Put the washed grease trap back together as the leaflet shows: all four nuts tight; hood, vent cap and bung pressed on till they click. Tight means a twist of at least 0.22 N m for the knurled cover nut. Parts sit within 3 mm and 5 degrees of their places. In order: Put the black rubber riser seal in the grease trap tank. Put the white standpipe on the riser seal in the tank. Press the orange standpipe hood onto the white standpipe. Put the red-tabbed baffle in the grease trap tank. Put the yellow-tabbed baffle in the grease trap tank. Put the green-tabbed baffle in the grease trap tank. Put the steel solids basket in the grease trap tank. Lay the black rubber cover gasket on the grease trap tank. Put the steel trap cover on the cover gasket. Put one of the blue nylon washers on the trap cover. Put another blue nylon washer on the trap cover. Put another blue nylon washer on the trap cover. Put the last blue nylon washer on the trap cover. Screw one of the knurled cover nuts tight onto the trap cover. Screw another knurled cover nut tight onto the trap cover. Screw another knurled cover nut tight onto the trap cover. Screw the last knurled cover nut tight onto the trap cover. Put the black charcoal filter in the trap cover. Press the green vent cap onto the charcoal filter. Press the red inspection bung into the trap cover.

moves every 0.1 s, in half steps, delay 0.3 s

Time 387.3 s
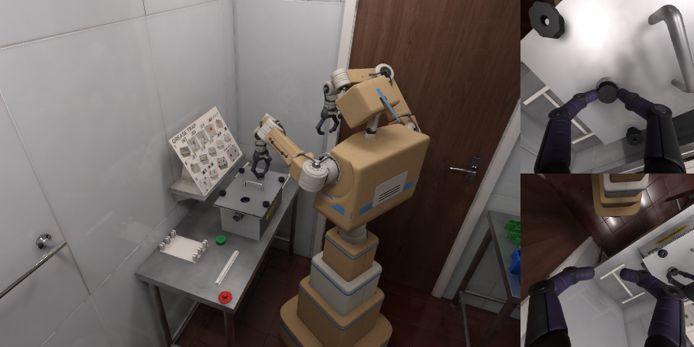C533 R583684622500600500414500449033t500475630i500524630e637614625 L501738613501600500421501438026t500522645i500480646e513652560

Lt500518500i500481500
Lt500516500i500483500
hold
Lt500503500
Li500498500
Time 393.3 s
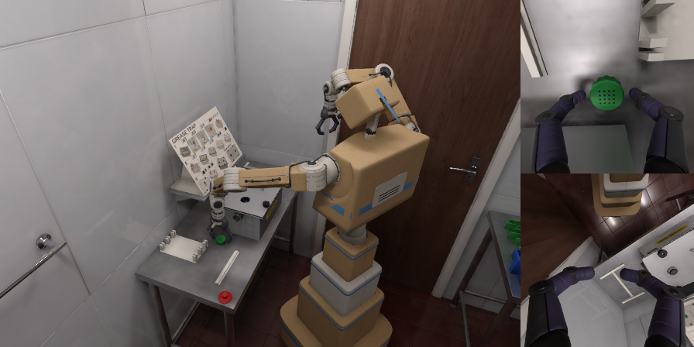C533 R582684622500600500414500449033t500475630i500524630e637614625 L453787542500600500407500538063t500540646i500460646e478678510

Lt500495500i500505500
Lt500495500i500505500
Lt500494500i500505500
Lt500495499i500507499
Lt500487497i500519495
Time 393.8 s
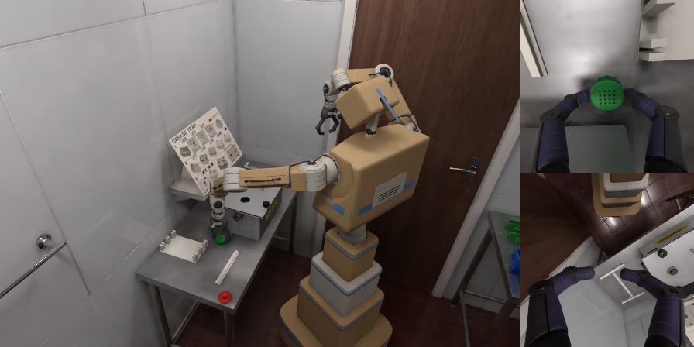C533 R582684622500600500414500449033t500475630i500524630e637614625 L453787542500600500407500538048t500532646i500468647e478678510

Lt500480493i500531489
Lt500478492i500534487
Lt500477492i500534487
hold
L502494498
L502486498
L504464498
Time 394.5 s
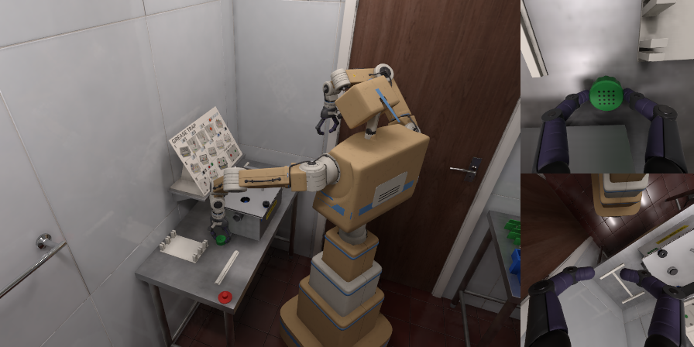C533 R582684622500600500414500449033t500475630i500524630e637614625 L453787542500600500407500538043t500529646i500469646e478678510

L506438497
L511412489
L516396481
L521390474
L523390472500500498500
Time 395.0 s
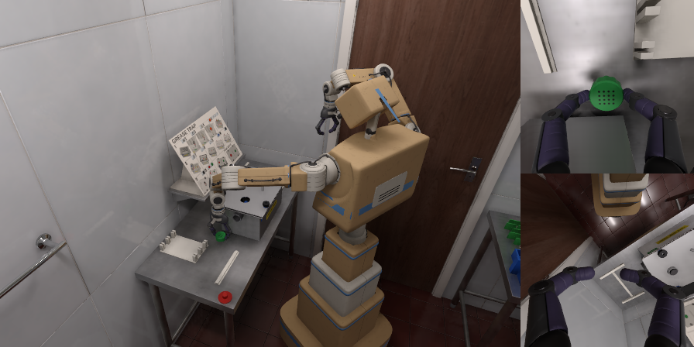C533 R582684622500600500414500449033t500475630i500524630e637614625 L453775541500600500407500538043t500529646i500469646e476670504

L530388483
L534390499
L542402526
L549416553e504448545
L553432577e507438575
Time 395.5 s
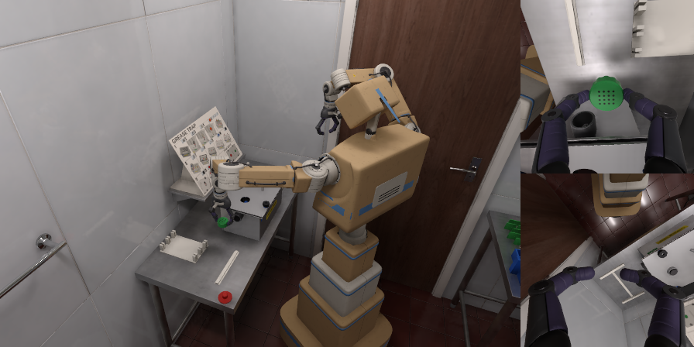C533 R582684622500600500414500449033t500475630i500524630e637614625 L459747537499600501407499538043t500529646i500469646e477658489

L552446587e512444587
L551458595
L549466597
L551474601e529474601
L549478601e539472602
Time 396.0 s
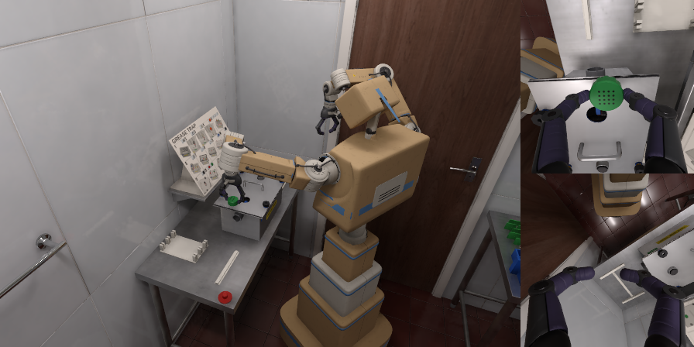C533 R582685622500600500414500449033t500475630i500524630e637614625 L471731556500600500407500537043t500529646i500469646e479645505

L549478601
L549478603
L549480601
L549480599
L551476597
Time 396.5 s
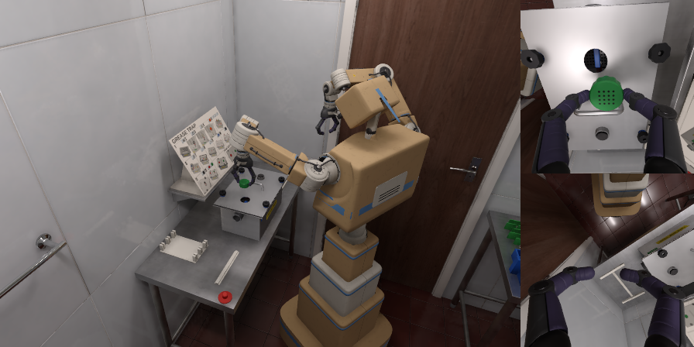C533 R582684622500600500414500449033t500475630i500524630e637614625 L483726583500600500407500537043t500529646i500469646e489640531

L551476597
L558478588
L560482572
L542504542
L519524514
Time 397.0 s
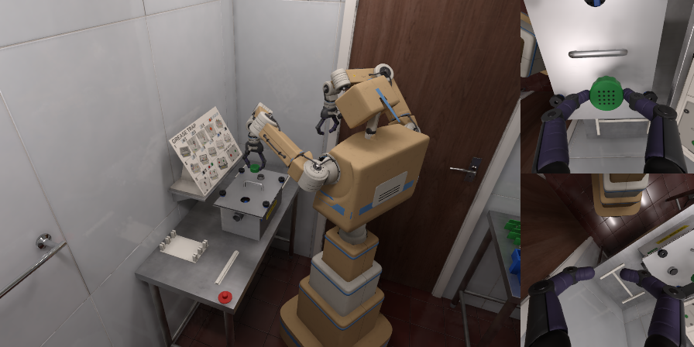C533 R582684622500600500414500449033t500475630i500524630e637614625 L496721608501600500407501537043t500529646i500469646e510642556

L504522498
hold
hold
L501498494
hold
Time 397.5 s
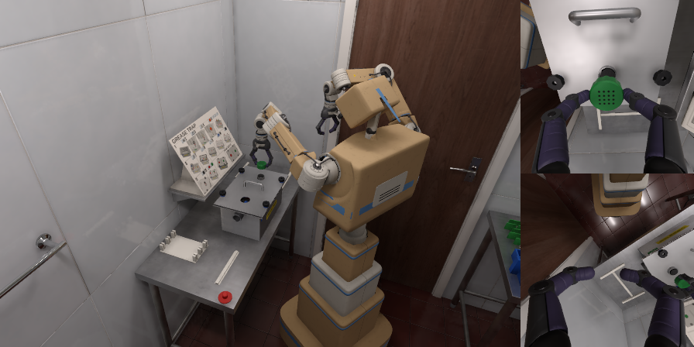C533 R582684622500600500414500449033t500475630i500524630e637614625 L502724615500600500407500537043t500529646i500469646e518646561

hold
L503498492
L501500490
L501500488
hold
hold
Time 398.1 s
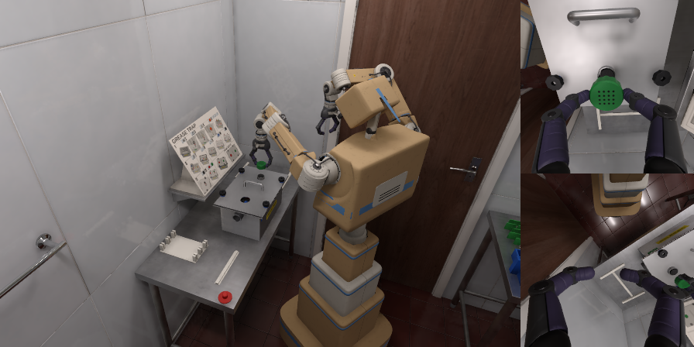C533 R583684622500600500414500449033t500475630i500524630e637614625 L501724615500600500407500538043t500529646i500469646e517646561

hold
L501516492
L499534490498500502500
L499540492
L503536494500500500500
